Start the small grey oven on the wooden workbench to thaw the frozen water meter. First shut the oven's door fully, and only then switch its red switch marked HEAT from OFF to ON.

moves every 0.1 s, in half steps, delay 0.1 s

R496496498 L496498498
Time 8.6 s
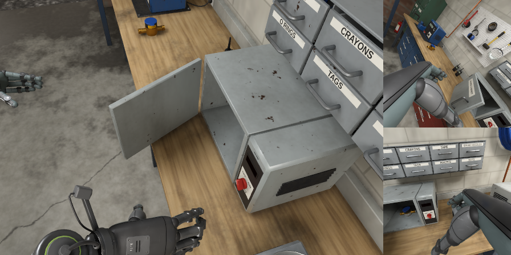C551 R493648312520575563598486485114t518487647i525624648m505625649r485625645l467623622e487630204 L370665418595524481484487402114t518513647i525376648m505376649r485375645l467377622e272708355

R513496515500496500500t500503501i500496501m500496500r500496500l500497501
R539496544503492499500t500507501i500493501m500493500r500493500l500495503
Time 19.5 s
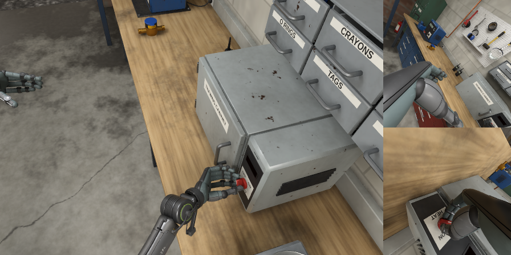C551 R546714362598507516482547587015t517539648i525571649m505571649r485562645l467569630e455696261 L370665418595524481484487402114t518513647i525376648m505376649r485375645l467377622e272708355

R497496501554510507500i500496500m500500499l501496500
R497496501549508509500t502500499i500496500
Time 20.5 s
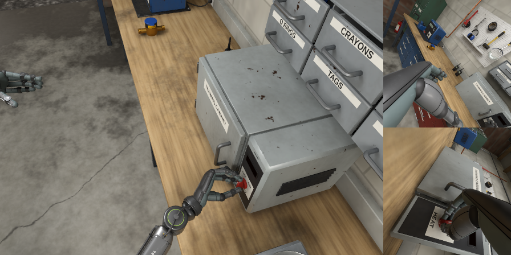C551 R546714363598514511491484598010t517540647i524564649m505573649r485564645l468566630e450700259 L370665418595524481484487402114t518513647i525376648m505376649r485375645l467377622e272708355

R496492498543500517500
R496492498543500517500m501493498
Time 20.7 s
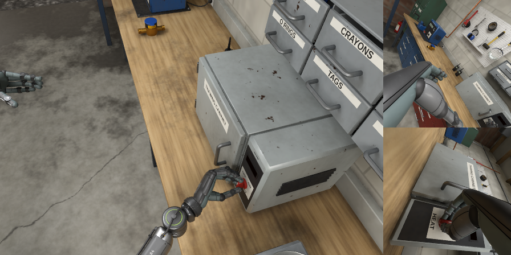C551 R545714363598518512493472596010t517541647i525564649m504572648r485564645l468566630e450701259 L370665418595524481484487402114t518513647i525376648m505376649r485375645l467377622e272708355

R497492497543498517500
R497494497544498515500
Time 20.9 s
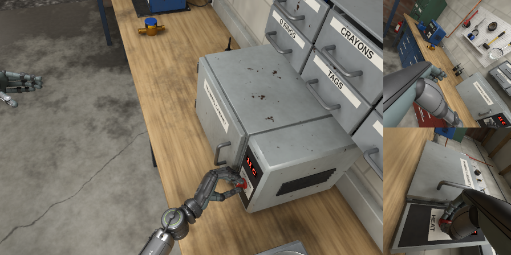C551 R545714363596522516495458591010t518540647i526564649m505572649r485563645l468565630e449701259 L370665418595524481484487402114t518513647i525376648m505376649r485375645l467377622e272708355

R497494497542498515500t502524491i498487495m500492497
R497494497543498513500t502522492i498488495
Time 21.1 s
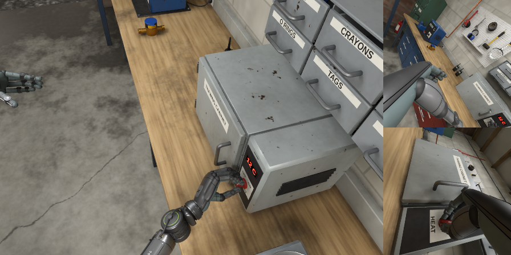C551 R545714363595524519496447585010t518541647i526564649m505572649r485563645l468565630e449701259 L370665418595524481484487402114t518513647i525376648m505376649r485375645l467377622e272708355

R497494497543496511500
R498496495546494510500
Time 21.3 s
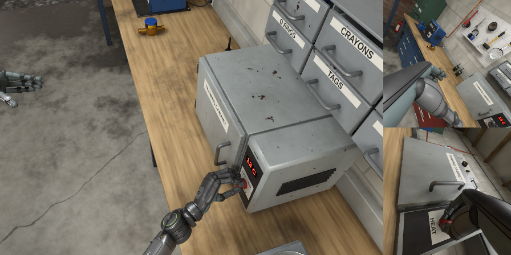C551 R545713363594525523498438578010t518541647i525564649m505572649r485563645l468565630e449701259 L370665419595524481484487402114t518513647i525376648m505376649r485375645l467377622e272708355

R498496495546490510500
R499496493548488511500t502523492i499487495
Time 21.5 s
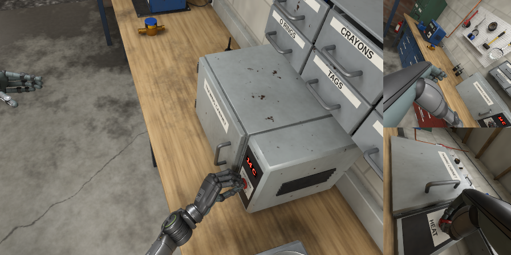C551 R545713363593524527498428570010t518541647i525564649m505572649r485563645l468565630e449701260 L370665419595524481484487402114t518513647i525376648m505376649r485375645l467377622e272708355

R496496494540488509500i499486495
R497496497526492505500t501521493i499487495m501493498 L496498498
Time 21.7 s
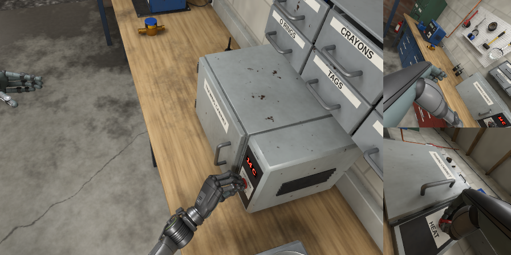C551 R545713363591522534498420559010t518541647i525565649m505572649r485563645l468565630e449701261 L370665418595524481484487402114t518513647i525376648m505376649r485375645l467377622e272708355

hold
R496496498i499486494
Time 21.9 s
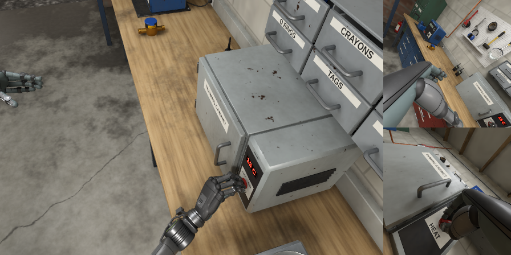C551 R545713363590521538497415553009t518541647i524565649m505571649r485563645l468565630e449701262 L370665418595524481484487402114t518513647i525376648m505376649r485375645l467377622e272708355

hold
hold
